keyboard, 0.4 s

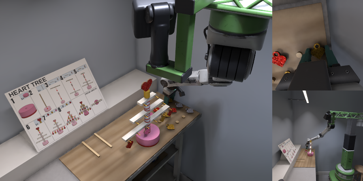R 163 936 1205, -6 98 20, 69 -10 71, 46. Base. Camera 962, -3 58 81, 100 4 0

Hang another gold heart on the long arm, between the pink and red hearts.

> r7 x8
